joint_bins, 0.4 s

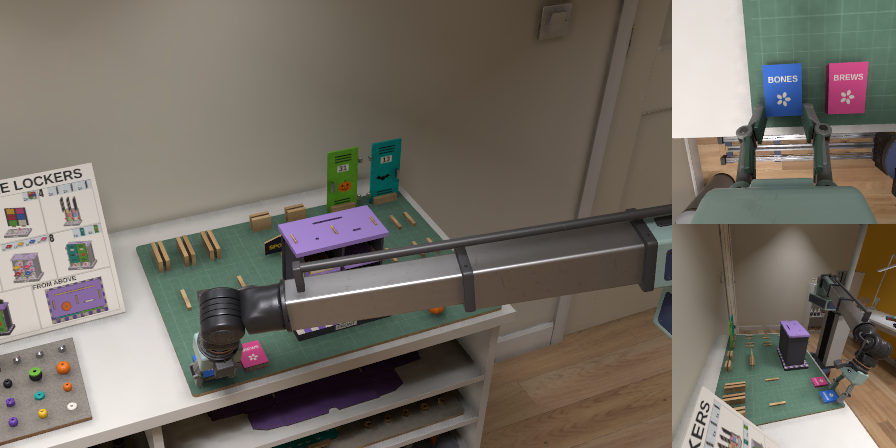R joints -71 81 251 252 -24 -74 76, 454 899 29, 41 0 -91, 0 -100 0, 45. Torso joints 699. Base. Camera -616 1138 1095, 75 -33 -57, -39 -92 1

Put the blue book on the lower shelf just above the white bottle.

128 131 123 123 128 125 127 96 128 128 128 128
